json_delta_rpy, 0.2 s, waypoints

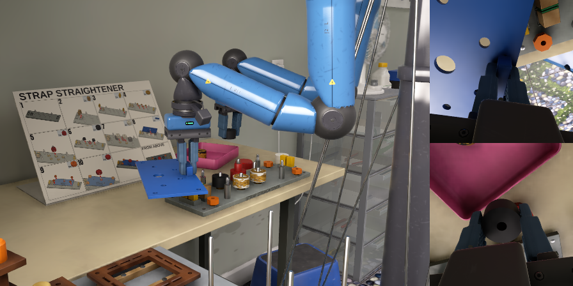R 440 -130 95, 10 -4 -99, -41 -91 0, 43. L 335 292 105, 0 0 -100, -73 -68 0, 13. Base. Camera -185 1143 404, 46 -86 -24, -88 -47 0

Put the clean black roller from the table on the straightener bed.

{"right": {"position": {"x": -41.6, "y": 32.2, "z": -0.7}, "rotation": {"roll": 0.5, "pitch": 0.2, "yaw": -0.9}, "grip": 0.35}, "left": {"position": {"x": -0.1, "y": -0.1, "z": 0.6}, "rotation": {"roll": 0.1, "pitch": -0.2, "yaw": 0.0}, "grip": 0.00}, "base": {"forward": 0.1, "left": -0.1, "turn_left": 0.0}}
